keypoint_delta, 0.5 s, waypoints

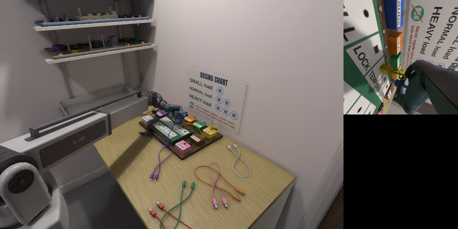R 39 597 956, 41 54 -74, 87 1 49, 0, tips 18 37 105, 19 59 103, 7 33 70, -8 29 64, -17 31 56. Base. Camera 693, -1 49 87, 100 3 0

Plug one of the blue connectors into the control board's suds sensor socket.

R499506500501500500501500501t505530472i508471471m500500501r500500499l501500501
